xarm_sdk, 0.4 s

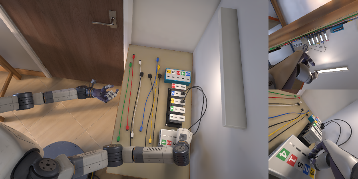R 539 -637 883, 16 -22 -96, 94 34 8, 2, tips 14 40 123, 25 56 126, 9 58 125, -10 43 56, -22 42 51. L 580 -182 936, 38 -48 79, 0 86 52, 10, tips 15 -29 124, 15 -65 125, 7 -44 74, -10 -40 66, -22 -39 60. Base. Camera 207 -480 2000, 37 17 -91, 50 -86 4
right.set_servo_cartesian([538.9, -636.7, 883.1, 175.0, 15.0, 108.5])
right.set_gripper_position(19)
right.move_thumb(13.7, 39.7, 123.0)
right.move_index(24.7, 56.1, 126.1)
right.move_middle(8.6, 57.5, 125.4)
right.move_ring(-10.1, 43.4, 55.5)
right.move_little(-22.1, 42.1, 51.0)
left.set_servo_cartesian([579.7, -182.1, 936.5, 33.2, 19.2, 12.0])
left.set_gripper_position(90)
left.move_thumb(15.4, -29.2, 124.1)
left.move_index(15.5, -65.1, 125.5)
left.move_middle(6.6, -43.6, 74.3)
left.move_ring(-9.8, -40.4, 66.2)
left.move_little(-21.5, -39.3, 59.8)
base.move(0.0, 0.0, 0.0)

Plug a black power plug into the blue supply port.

right.set_servo_cartesian([539.2, -638.7, 878.2, 175.2, 15.1, 108.4])
right.set_gripper_position(100)
right.move_thumb(14.8, 31.4, 124.1)
right.move_index(23.9, 62.7, 125.0)
right.move_middle(6.2, 63.2, 125.0)
right.move_ring(-10.0, 41.2, 62.4)
right.move_little(-21.3, 40.0, 57.7)
left.set_servo_cartesian([580.0, -182.7, 935.9, 33.2, 19.2, 12.0])
left.move_thumb(15.4, -29.3, 124.0)
left.move_index(15.4, -64.9, 125.5)
left.move_middle(6.6, -43.7, 74.3)
left.move_ring(-9.8, -39.7, 65.6)
left.move_little(-21.4, -39.3, 59.8)
base.move(0.0, 0.1, 0.0)
